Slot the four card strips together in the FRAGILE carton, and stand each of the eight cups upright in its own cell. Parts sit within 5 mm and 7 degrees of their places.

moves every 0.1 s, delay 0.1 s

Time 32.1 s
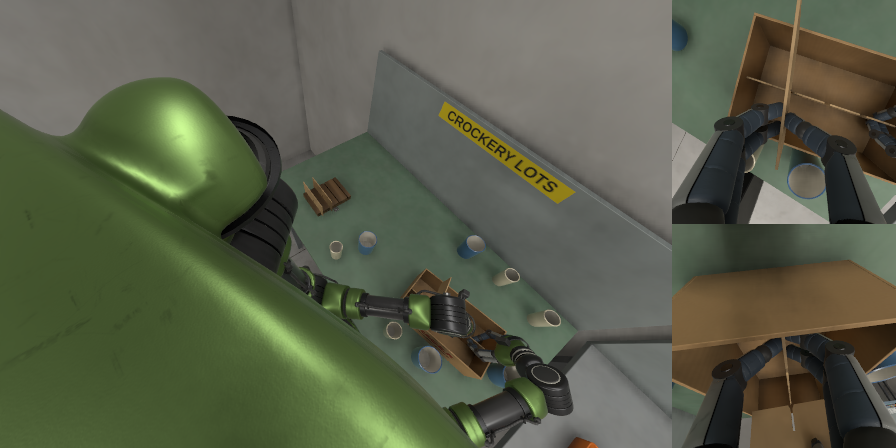C562 R616710254467592520433492426000t500492645i512507646m488507646e541654201 L580687275506594533586512450000t500507644i512493646m488493646e480654281

L494531503500516500500
L494532503500514500500
L496534502500510500500
L497533501
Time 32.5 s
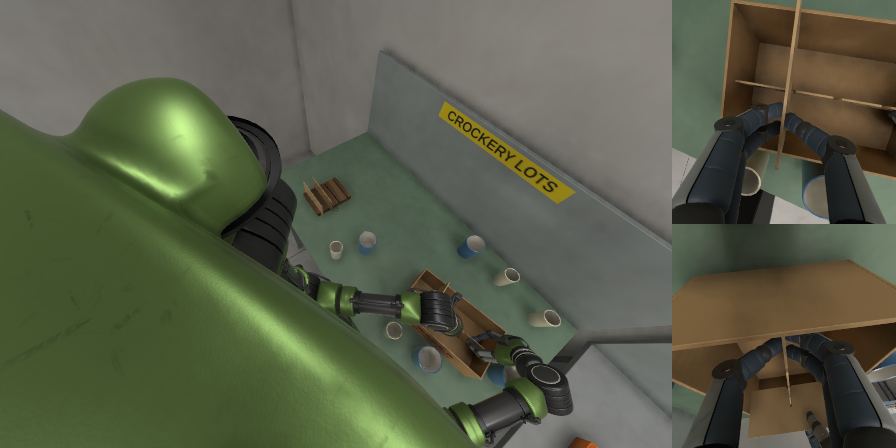C562 R616710254467592520433492426000t500492645i512507646m488507646e541654201 L579697276510594532577513437000t500507644i512493646m488493646e476654282

L498533500
L498530500
L499524500
L499517500
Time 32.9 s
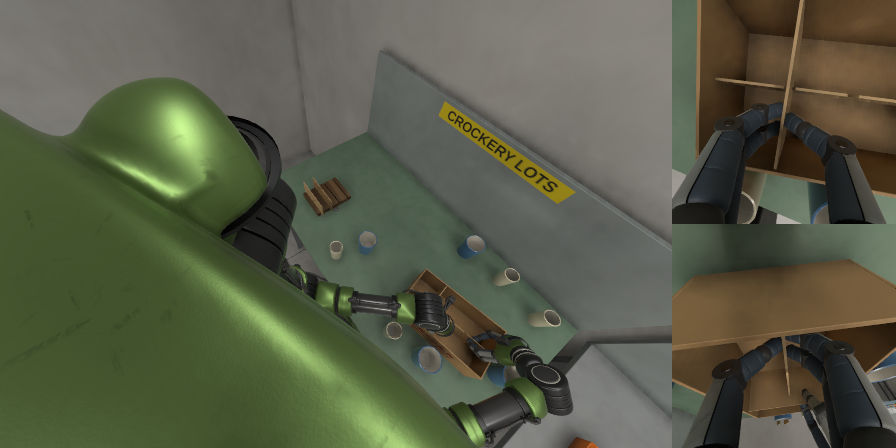C562 R616710254467592520433492426000t500492645i512507646m488507646e541654201 L579707277511594531575513435000t500507644i512494646m488493646e474654282

L499510500
hold
hold
hold
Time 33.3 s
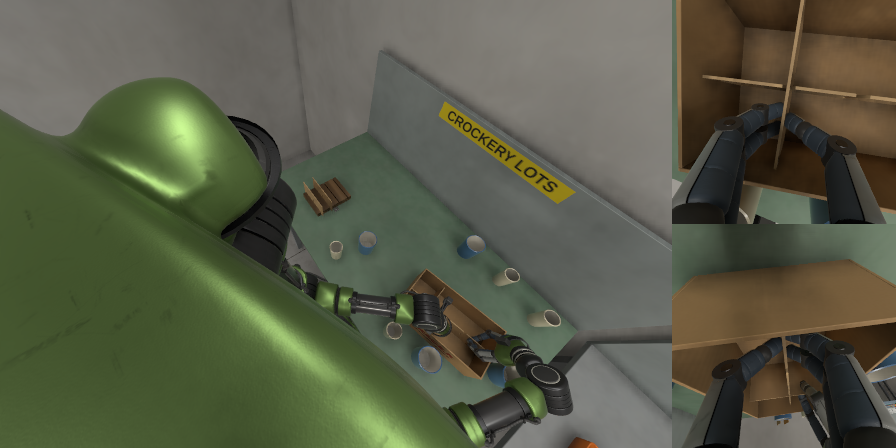C562 R616710254467592520433492426000t500492645i512507646m488507646e542654201 L579710277511594531575513435000t500507644i512494646m488493646e474654282

R499500500t500507498i500493497m500494498 L499501500t500485493i500514493m500514493
Rt500502499i500498499m500498499 Lt500495498i500505498m500505498
Rt500499500i500501500m500501500 Lt500501500i500499500m500499500
R499498500t500498500i500502500m500502500 L499499500t500502500i500498500m500498500
R499492500t500497500i500503500m500503500 L498494500t500503500i500497500m500497500
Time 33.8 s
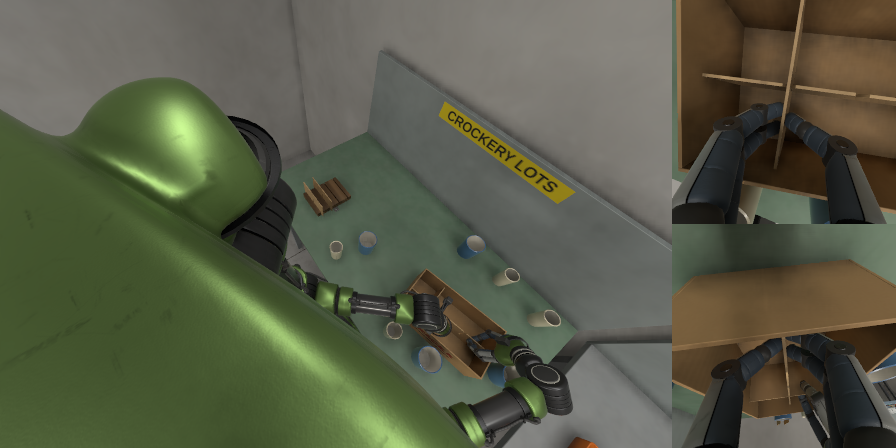C562 R616710254467592520433492426001t500490646i512508646m488508646e542654201 L579710277511594531575513435000t500509645i512492646m488491646e474654282

R499484499t500496500i500504500m500504500 L498485501t500504500i500496500m500496500
R500472497500500499500t500495500i500505500m500504500 L497472503500499499500t500505500i500495500m500496500
R502463493499498496500m500504500 L493463508499498499500
R509459480498495488500 L482463523497493496500t500502501m500498500
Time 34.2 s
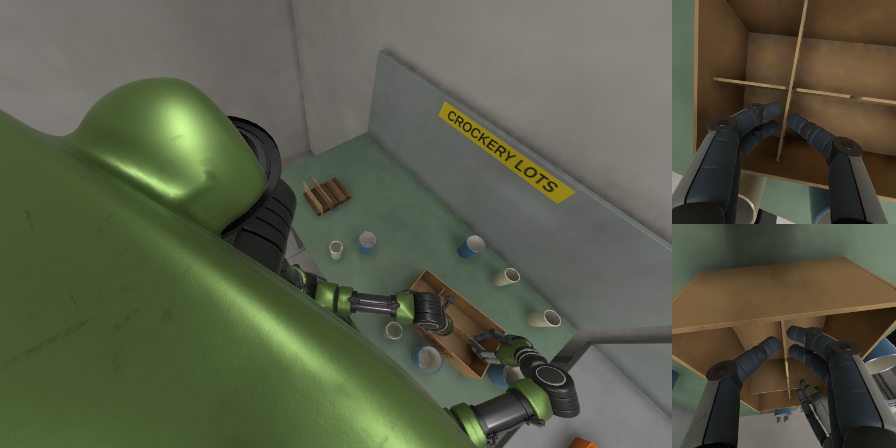C562 R616705254468593520433492426010t500486646i512513646m488512646e541654201 L579705277512594531575512435009t500514645i512488646m488487646e473654282

R516460466496490480500 L469470541495488494500t500501501
R523466452494486471500 L457480557494484493500i500499500
R527471443493484466500 L451487565494482492500
R531475436491482464500 L449492568494481491500
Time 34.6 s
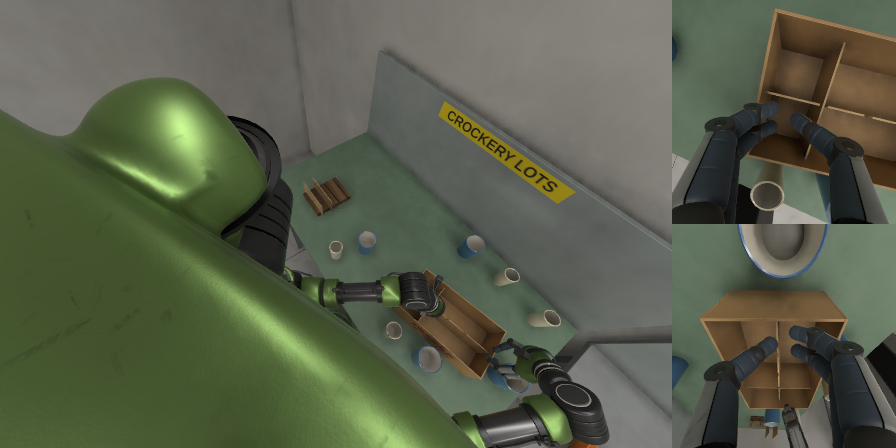C562 R623693243487598514441503419013t500484646i512514646m488514646e538653201 L570697290514595527583504444012t500515646i512486646m488486646e464654283

R534478432490481466500 L449495569494480491500
R537481429487480474500 L449496570494480492500
R539484428484479482500 L449496570495480493500
R540488429481480490500 L450497570497480494500
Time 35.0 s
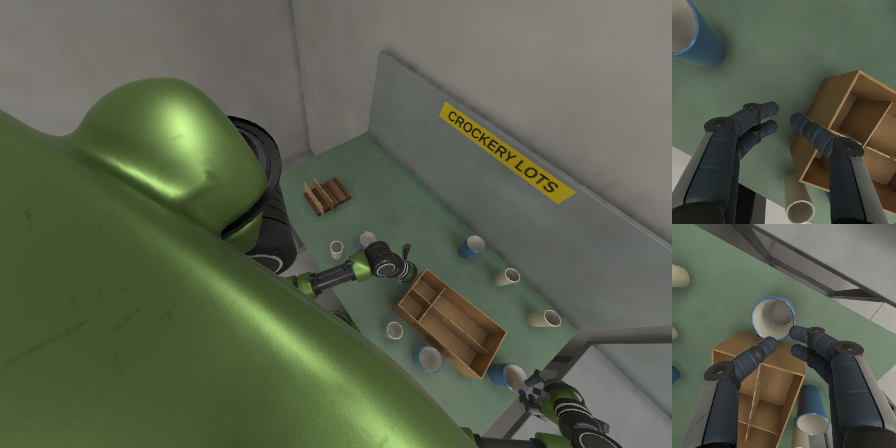C562 R635686222519598504461511408013t500484646i512514646m488514646e533653203 L555695311517596523593492463012t500515646i512486646m488486646e450651275

R538492433480481495500 L450498569499479495500
R533494442481484498500 L450499569501478497500
R525495454484487499500 L449500569502478500500
R516496471489492500500 L449500570502478502500
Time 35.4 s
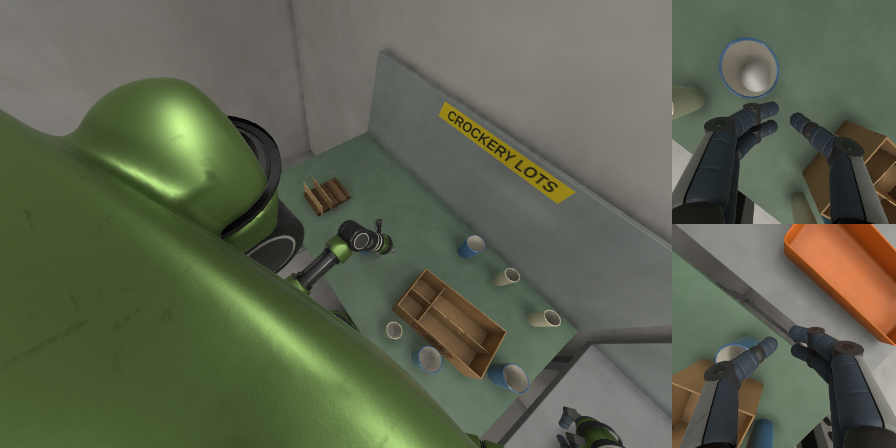C562 R646684201527596489481494402013t500484646i512514646m488515646e545654204 L539694333517595525598486485012t500515646i512486646m488486646e449649263

R507498485 L449501571502478503500
L449502571501478504500
L449503571501478506500
L449503571500478507500
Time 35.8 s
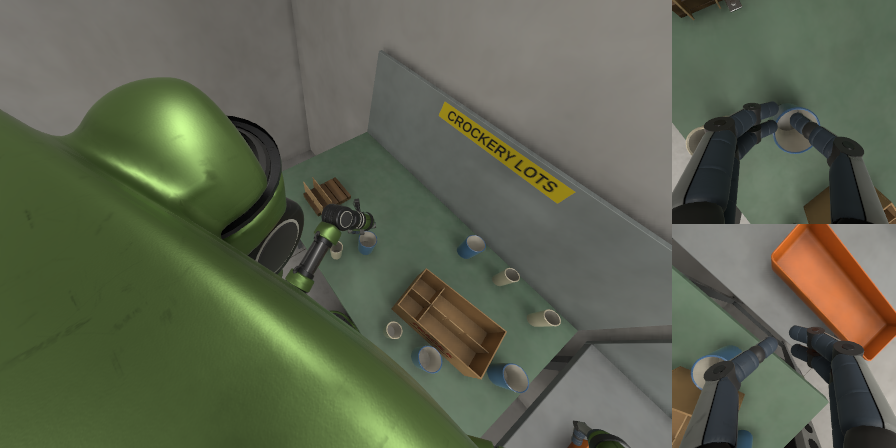C562 R649683196527595484486487402013t500484646i512514646m488515646e551654203 L523694355509595529599489508012t500515646i512486646m488486646e458651261

L450504571499477508500
L450504571499477508500
L450504571498477509500
L451504570498478509500
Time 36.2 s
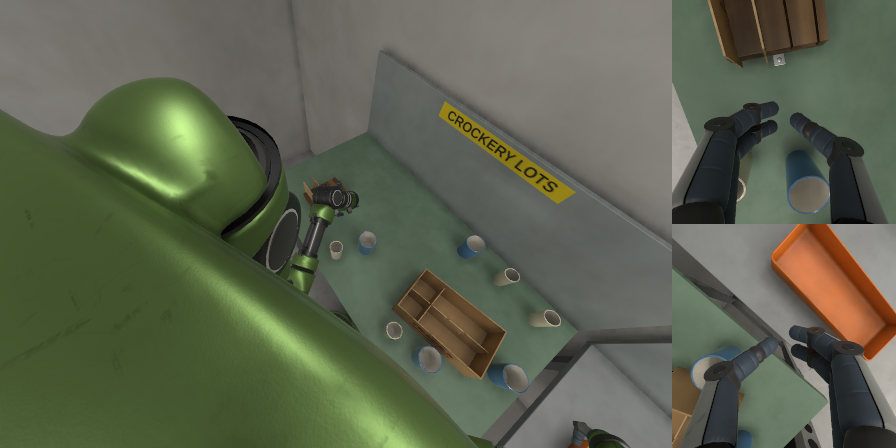C562 R649683196527595484486487402013t500484646i512514646m488515646e551654203 L507696376494596528595496532012t500515646i512486646m488486646e467653271

L454504567498479509500
L460503557499481508500
R499499499 L468502546499485507500
L480501529
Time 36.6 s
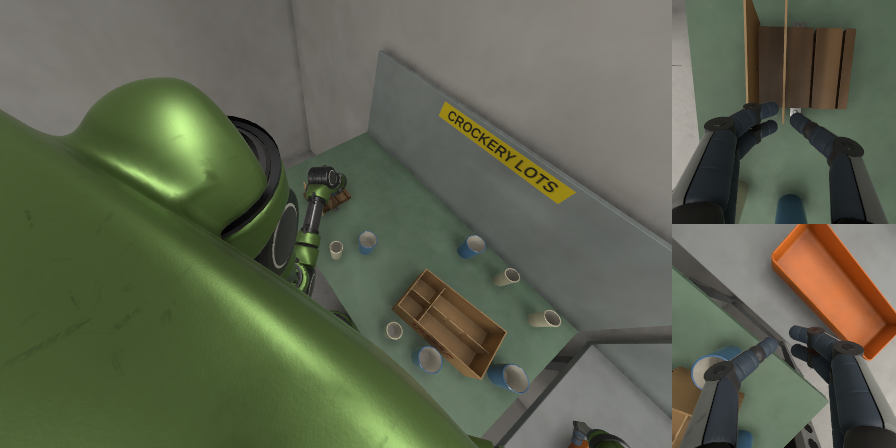C562 R649683195527595483486487402013t500484646i512514646m488515646e551654203 L493697396480595523585505552012t500515646i512486646m488486646e472654288

L489500515500495503500
hold
hold
hold
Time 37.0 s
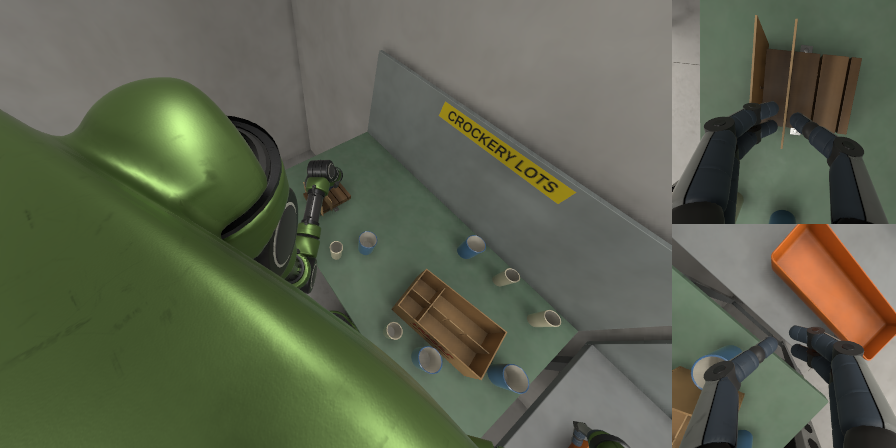C562 R649683195527595483486487402013t500484646i512514646m488515646e551654203 L489698401476595521582508557012t500515646i512486646m488486646e473653295

hold
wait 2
L500506500t500502500i500498500m500497500
L499512500
L499519499t500502500m500498500
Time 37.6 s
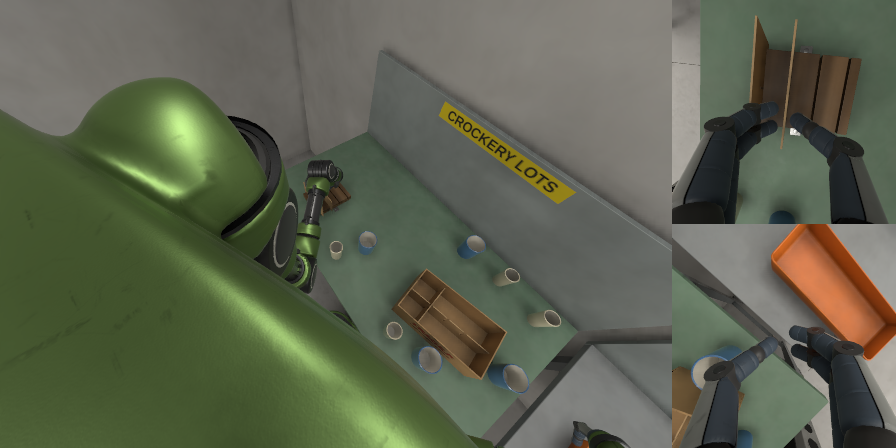C562 R649683195527595483486487402013t500484646i512514646m488515646e551654203 L489698401476595521582508557013t500516646i512485646m488485646e473653295

L499523499
L499522499
L499520499
L499515499
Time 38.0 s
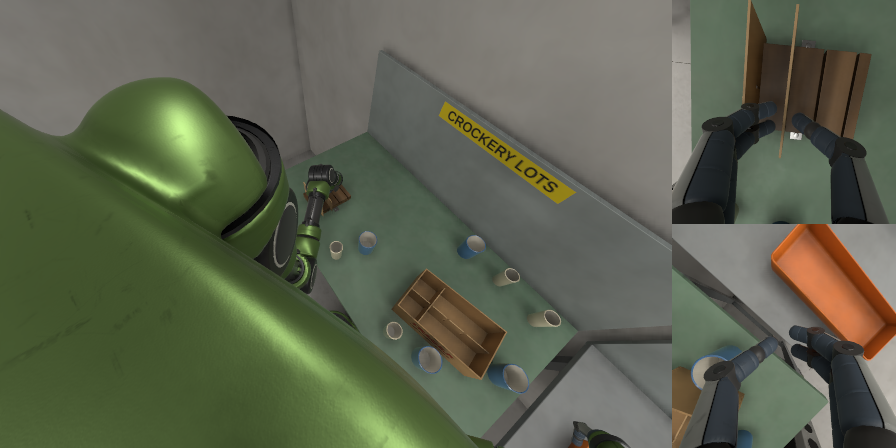C562 R649683195527595483486487402013t500484646i512514646m488515646e551654203 L489704402476595521582509557017t500518646i512484646m488484646e473653295

L499510499
L500506499
hold
hold
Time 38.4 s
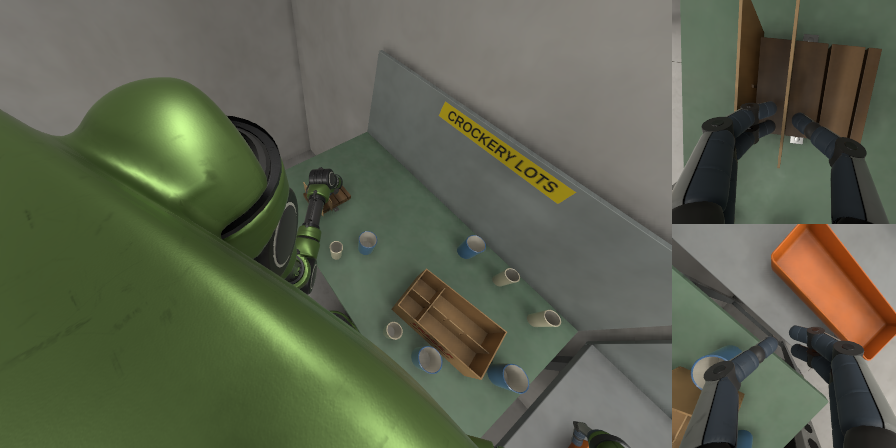C562 R649683195527595483486487402013t500484646i512514646m488515646e551654203 L489708402476595521582508557017t500518646i512484646m488484646e473653295

hold
L499499500
hold
Lt500495500i500504500m500504500
Li500505500
Lt500495500i500505500m500505500
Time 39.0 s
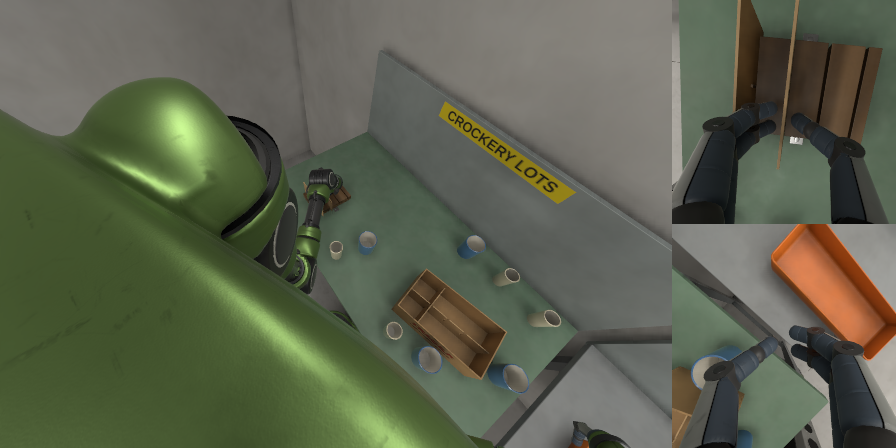C562 R649683195527595483486487402013t500484646i512514646m488515646e551654203 L489709402476595521582508557013t500515646i512485647m488485646e473653295

Lt500495500i500505500m500505500
Lt500495500i500505500m500505500
Lt500495500i500505500m500505500
L499499499t500495500i500505500m500505500
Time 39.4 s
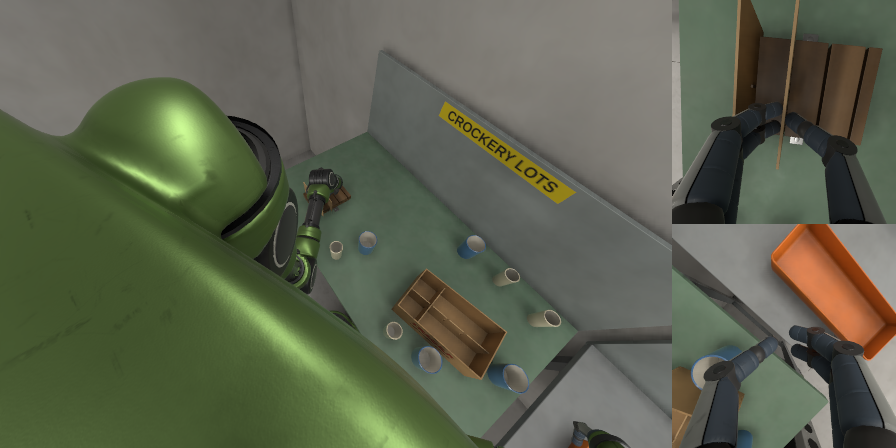C562 R649683195527595483486487402013t500484646i512514646m488515646e551654203 L489709402476595521582508557002t500509646i512491647m488491647e473653295

L499493499t500498499i500501499m500501499
L499485499t500490495i500507497m500507497
L499471499t500482490i500514493m500513493
L501459498t500478486i500518490m500517491
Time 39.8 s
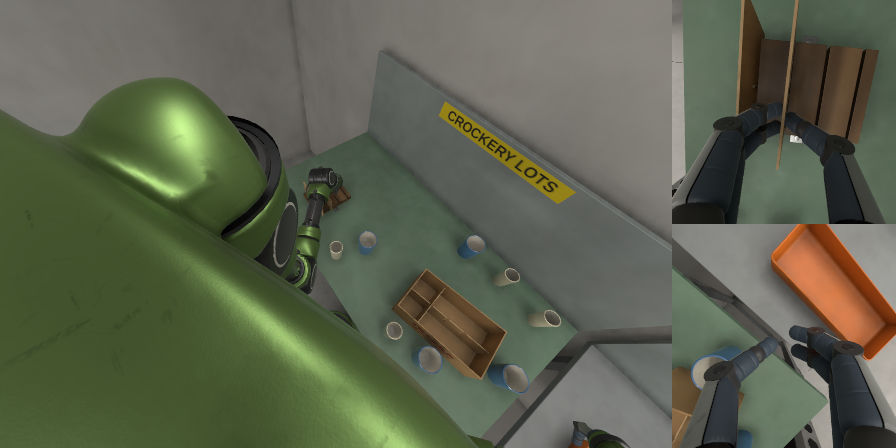C562 R649683195527595483486487402013t500484646i512514646m488515646e551654203 L489706402476595521582508557000t500508645i512492647m488492647e473653295

L505445492500502500500t500479488
L512437483500504500500i500518491m500517492
L523444467500507500500
L534459451499511501500
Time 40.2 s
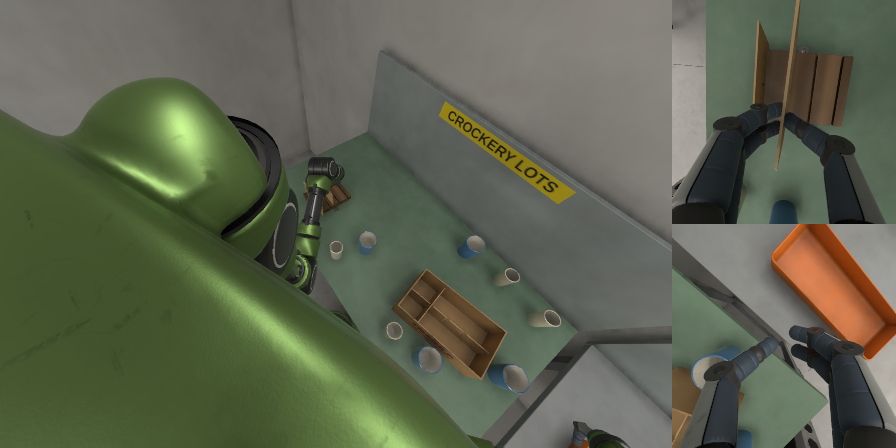C562 R649683195527595483486487402013t500484646i512514646m488515646e551654203 L491690399476595522583508555000t500506644i512493646m488492646e473653294

L543476439499514501500
L548489432499516501500
L550496430499516500500
L550499429499516500500
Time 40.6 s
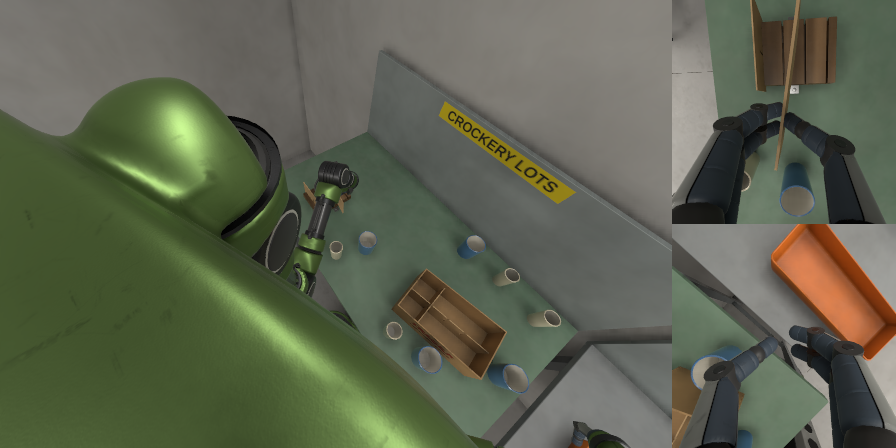C562 R649683195527595483486487402013t500484646i512514646m488515646e551654203 L504682381479594525590509542000t500506644i512493646m488492646e472654285

L550500429499516500500
L550501429499517500500
L550501430500517500500
L551501430500517500500
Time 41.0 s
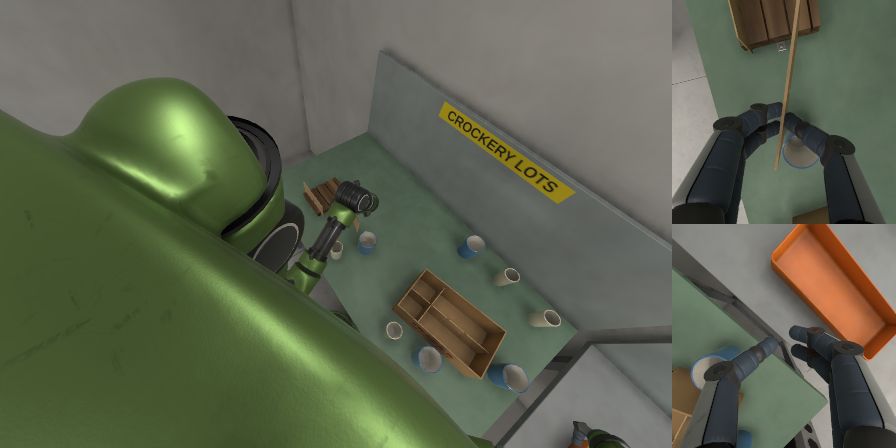C562 R649683196527595483486487402013t500484646i512514646m488515646e551654203 L521682359482594528596510526000t500506644i512493646m488492646e465654274

L551501429499516500500
L551500429499516500500
L551500429499517500500
L551501429499517500500
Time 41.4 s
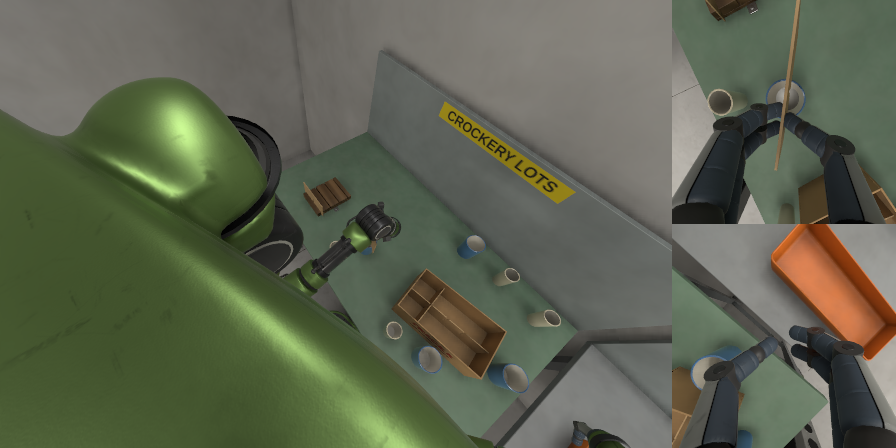C562 R649683196527595483486487402013t500484646i512514646m488515646e551654203 L537682338487594531599511509000t500506644i512493646m488492646e458653273

L551501429499517500500
L551501429499517500500
L551501429499517500500
L551501429499517500500
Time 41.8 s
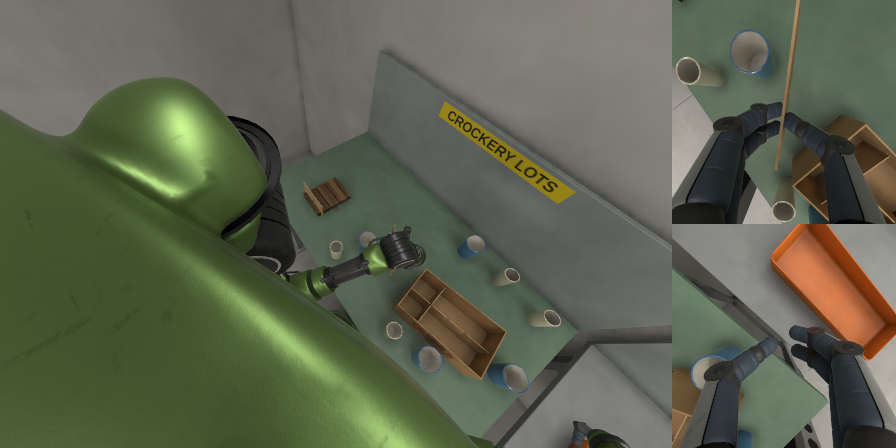C562 R649683196527595483486487402013t500484646i512514646m488515646e551654203 L553682316492594533599512490000t500506644i512493646m488492646e460653279

L551500428499516500500
L551500428499516500500
L551500428499516500500
L551500429499517500500
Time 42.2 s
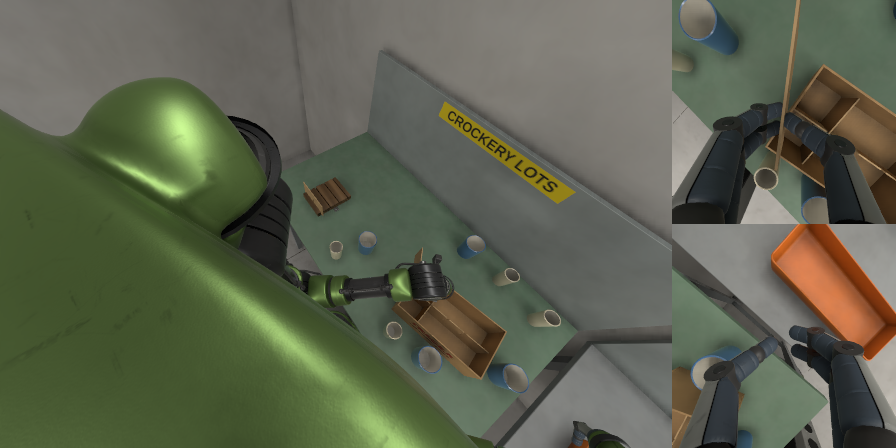C562 R649683196527595483486487402013t500484646i512514646m488515646e551654203 L569682295497594534596513474000t500506644i512493646m488492646e470654283

L550500431500517500500
L547500434500516500500
L540500443499513500500t500480489m500518491
L532500454499511499500
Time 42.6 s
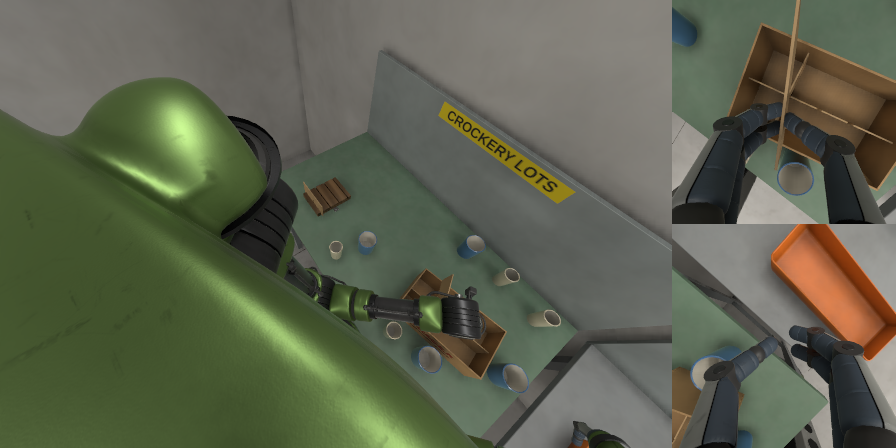C562 R649683196527595483486487402013t500484646i512514646m488515646e551654203 L585682274502594534589514457000t500506644i512493646m488492646e485653280

L520499471
hold
hold
hold
